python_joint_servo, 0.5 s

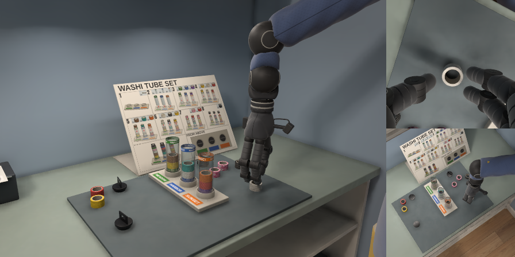R joints 93 38 -122 100 -60 -3 31, 738 -251 57, 0 0 -100, -50 87 0, 40, tips 0 -32 176, 15 31 178, -15 30 178. Torso joints 845. Base. Camera 80 304 442, 84 -45 -29, -47 -88 1
arm.servo_j([1.621, 0.668, -2.127, 1.747, -1.044, -0.053, 0.533])
arm.gripper.move(0.040)
arm.move_thumb(0.000, -0.032, 0.176)
arm.move_index(0.015, 0.031, 0.178)
arm.move_middle(-0.015, 0.030, 0.178)
torso.move(0.845)
base.move(0.000, 0.000, 0.000)

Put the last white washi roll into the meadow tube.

arm.servo_j([1.590, 0.661, -2.129, 1.726, -1.025, -0.070, 0.521])
arm.gripper.move(0.023)
arm.move_thumb(0.000, -0.024, 0.176)
arm.move_index(0.015, 0.023, 0.178)
arm.move_middle(-0.015, 0.020, 0.178)
